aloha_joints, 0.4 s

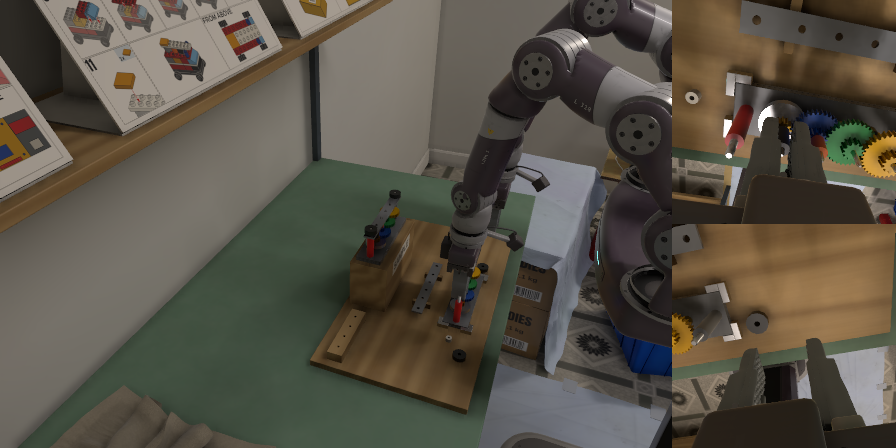R joints -8 12 44 107 0 17 8, 355 -145 122, 0 0 -100, 2 -100 0, 35. L joints -24 35 27 105 -1 14 25, 375 51 76, 0 0 -100, 1 -100 0, 11. Torso joints 755. Base. Camera 253 937 789, 34 -77 -54, -91 -40 -1
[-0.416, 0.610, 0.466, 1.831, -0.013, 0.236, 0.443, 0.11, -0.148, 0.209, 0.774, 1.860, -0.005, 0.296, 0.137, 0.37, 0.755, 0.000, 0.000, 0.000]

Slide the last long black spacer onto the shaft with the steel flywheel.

[-0.415, 0.620, 0.468, 1.823, -0.013, 0.231, 0.442, 0.27, -0.148, 0.209, 0.774, 1.860, -0.005, 0.296, 0.137, 0.37, 0.755, 0.000, 0.000, 0.000]
